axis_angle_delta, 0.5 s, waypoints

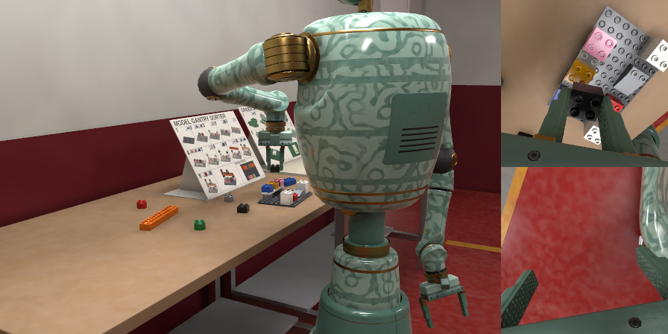R -33 -310 538, -26 -14 -96, 30 93 -21, 110. L 429 28 970, -1 1 -100, -57 -82 0, 30. Base. Camera -1037 937 1301, 86 -48 -19, -49 -87 -1

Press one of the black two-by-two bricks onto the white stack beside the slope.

right position: 0.0 0.0 0.0
left position: -0.4 -10.3 -1.1; rotation: -0.01 0.00 -1.00 17.5; gripper: 1.9
base: 0.0 0.0 0.0
